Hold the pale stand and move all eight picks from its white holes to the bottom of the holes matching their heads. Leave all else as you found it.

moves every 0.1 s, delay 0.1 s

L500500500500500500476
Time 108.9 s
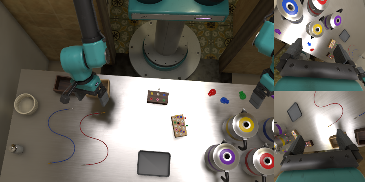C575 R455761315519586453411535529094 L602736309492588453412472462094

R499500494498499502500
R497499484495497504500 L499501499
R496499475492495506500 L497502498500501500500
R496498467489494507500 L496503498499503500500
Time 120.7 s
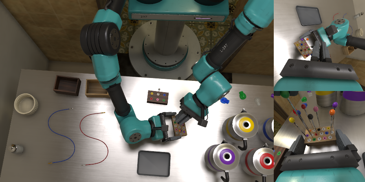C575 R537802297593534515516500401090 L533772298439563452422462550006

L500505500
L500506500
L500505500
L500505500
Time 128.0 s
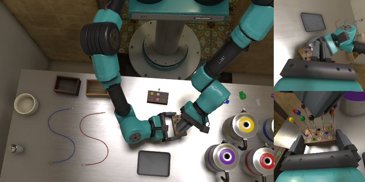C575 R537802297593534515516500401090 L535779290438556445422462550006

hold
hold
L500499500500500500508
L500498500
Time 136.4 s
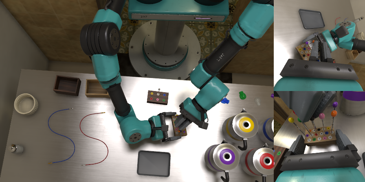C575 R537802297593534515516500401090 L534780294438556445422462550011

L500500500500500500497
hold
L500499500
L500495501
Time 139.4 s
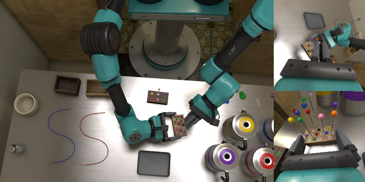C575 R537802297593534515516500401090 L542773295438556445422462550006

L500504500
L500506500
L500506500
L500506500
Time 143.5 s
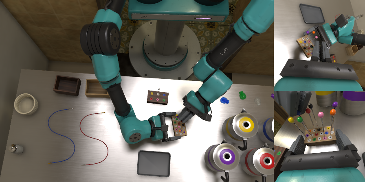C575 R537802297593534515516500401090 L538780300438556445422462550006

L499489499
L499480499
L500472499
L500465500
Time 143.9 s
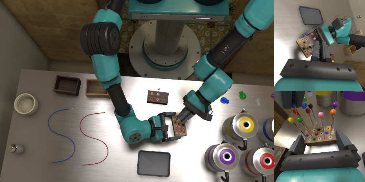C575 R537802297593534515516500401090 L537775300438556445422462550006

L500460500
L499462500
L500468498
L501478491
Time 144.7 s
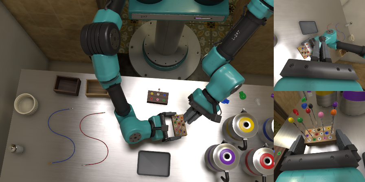C575 R537802297593534515516500401090 L538752293438556445422462550006

L502517493
L500527498
L499532499
L500533500
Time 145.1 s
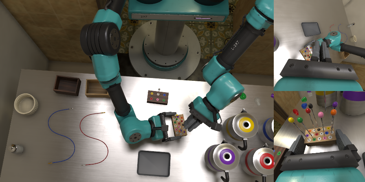C575 R537802297593534515516500401090 L539759289438556445422462550006

L500528501
L500519500
L500510500
L501504500
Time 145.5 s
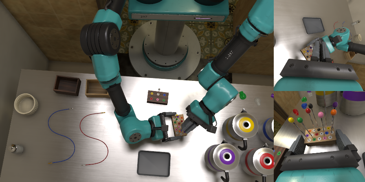C575 R537802297593534515516500401090 L539772289438556445422462550006

hold
hold
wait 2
L500501500
L500503500
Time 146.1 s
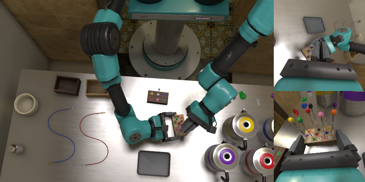C575 R537802297593534515516500401090 L539773289438556445422462550006

L500505500
L500505500
L500505500
L500506500
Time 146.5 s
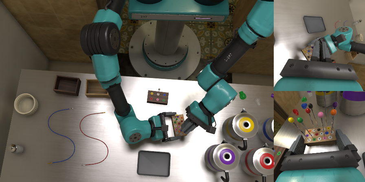C575 R537802297593534515516500401090 L539775289438556445422462550006

L500506500
L500505500
L500505500
L500505500
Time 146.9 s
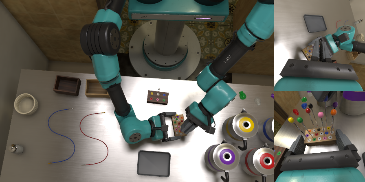C575 R537802297593534515516500401090 L539777289438556445422462550006

L500505500
L500505500
L500505500
L500503500
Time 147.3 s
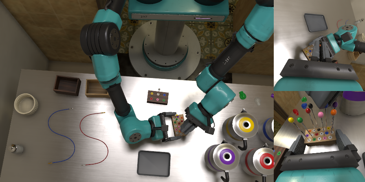C575 R537802297593534515516500401090 L539779289438556445422462550006

hold
hold
L500500500500500500508
L500499500
L501495499
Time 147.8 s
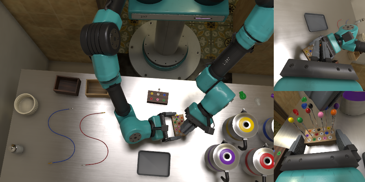C575 R537802297593534515516500401090 L539780289438556445422462550008

L503491499
L503489500
L502488503
L495491514
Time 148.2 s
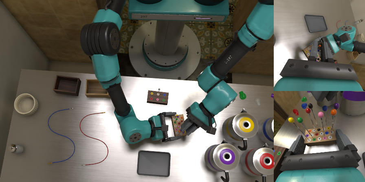C575 R537802297593534515516500401090 L540777289438556445422462550014

L488497526
L487500527
L491501520
L494505512
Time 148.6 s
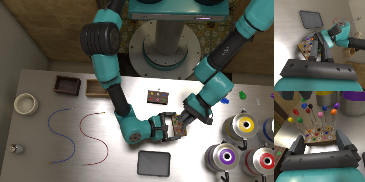C575 R537802297593534515516500401090 L536774298438556445422462550014

L495508505
L496511502
L496512502
L497509502
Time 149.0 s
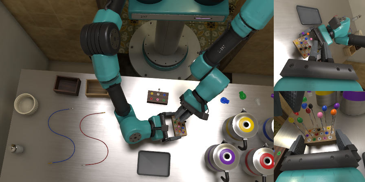C575 R537802297593534515516500401090 L534778301438556445422462550014

L498506501
L499503501
hold
hold
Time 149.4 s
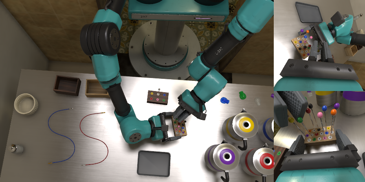C575 R537802297593534515516500401090 L533781302438556445422462550014

L500500500500499499497
hold
L500500500500500500497
hold
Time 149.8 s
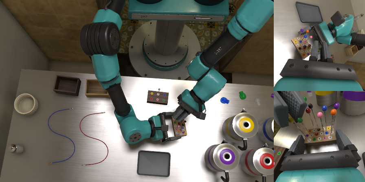C575 R537802297593534515516500401090 L533781302439556445421463550011

L500500500500500500497
hold
L500499500
L499495499
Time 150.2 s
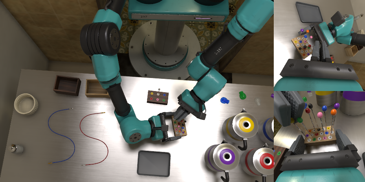C575 R537802297593534515516500401090 L533781302438556445422463550006

L499490498
L499481499
L499472500
L500464500
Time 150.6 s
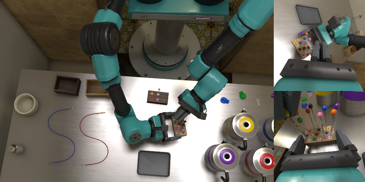C575 R537802297593534515516500401090 L533776301438556445422463550006

L500461500
L500463500
L501469498
L505477492
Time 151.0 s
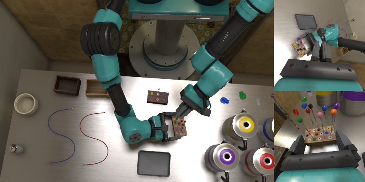C575 R537802297593534515516500401090 L533760301438556445422463550006

L510486486
L517494478
L521499472
L518504476
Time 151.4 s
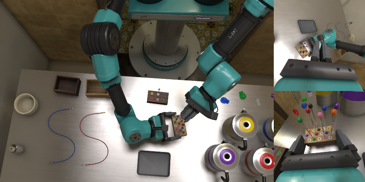C575 R537802297593534515516500401090 L537753295439556445422463550006

L513508484
L506516492
L502525498
L500531500
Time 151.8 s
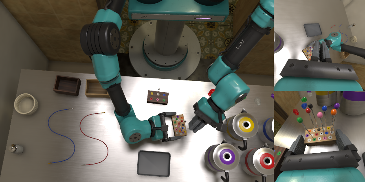C575 R537802297593534515516500401090 L543757288438556445422463550006

L500534500
L500529500
L500522501
L500512501
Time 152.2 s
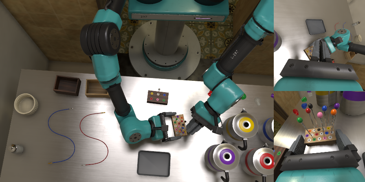C575 R537802297593534515516500401090 L543770288438556445422463550006

L500504500
hold
L500501500
hold
hold
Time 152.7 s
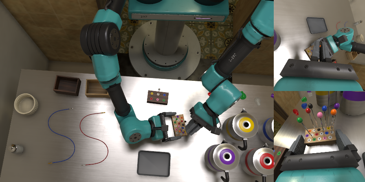C575 R537802297593534515516500401090 L543773288438556445422463550006

hold
L501500500
L502501500
L501503500
L500505500
L500506500
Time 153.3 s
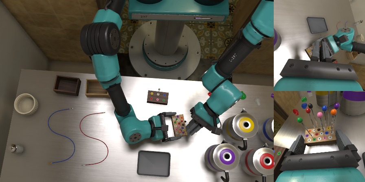C575 R537802297593534515516500401090 L543774288438556445422463550006

L500506500
L500506500
L500505500
L499505500
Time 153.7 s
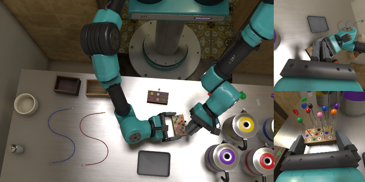C575 R537802297593534515516500401090 L543777288438556445422463550006

L499505500
L500505500
L500505500
L500505500
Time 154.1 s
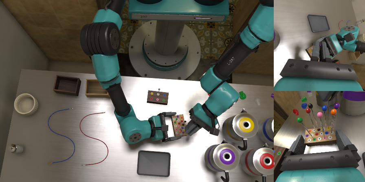C575 R537802297593534515516500401090 L543779288438556445422463550006

L500504500
hold
hold
L500499500500500500508
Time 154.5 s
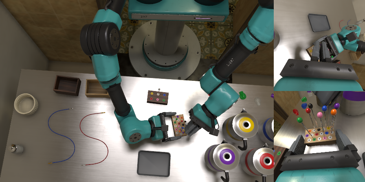C575 R537802297593534515516500401090 L543780288438556445422463550006

L500498500
L502494499
L504490497
L504486496501501500500
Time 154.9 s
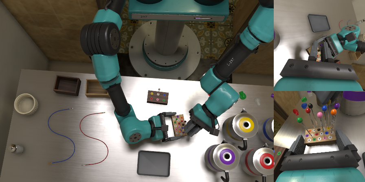C575 R537802297593534515516500401090 L543779287438556445422463550014

L503485495502503499513
L498490494502506498500
L492498494504508498500
L490501494504509498500
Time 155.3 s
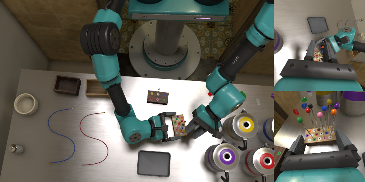C575 R537802297593534515516500401090 L544774285437558449423463553027

L491502495504508497500
L495502498503505498500
hold
L500500500500501500500
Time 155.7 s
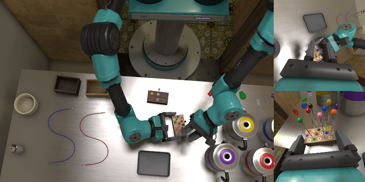C575 R537802297593534515516500401090 L540774283435564460428463558027

hold
hold
L499502501500500501497
L499504501
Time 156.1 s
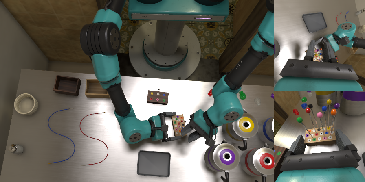C575 R537802297593534515516500401090 L540774283434564460428463559027

L498506502500500500497
L497508502
L497510502500500500497
L497510502
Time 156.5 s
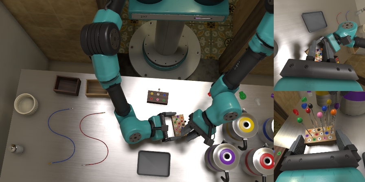C575 R537802297593534515516500401090 L539777284434564460428463559021

L498507502500500500497
L498504502
hold
hold
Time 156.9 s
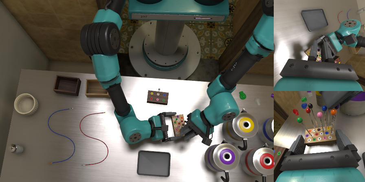C575 R537802297593534515516500401090 L539780285434563460429462559015

hold
L500500499500500500497
hold
L500500500500500500497
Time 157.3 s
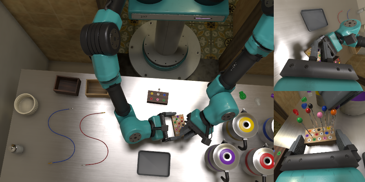C575 R537802297593534515516500401090 L538780285434564460429462559012

hold
L500500500500500500497
hold
hold
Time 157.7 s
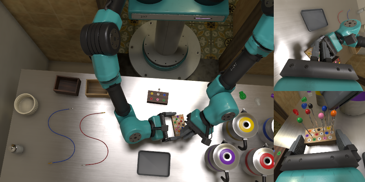C575 R537802297593534515516500401090 L538780285434564460428462559006

hold
L500498500
L501494501
L501485501
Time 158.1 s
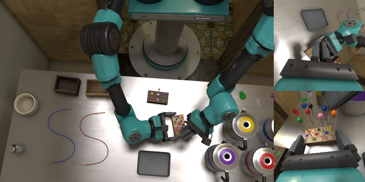C575 R537802297593534515516500401090 L538780285434564460428462559006

L500476501
L500467500
L500462500
L501462500
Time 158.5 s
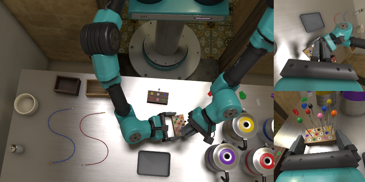C575 R537802297593534515516500401090 L538770285434564460428463559006

L501465500
L500473504
L498482511
L496491521
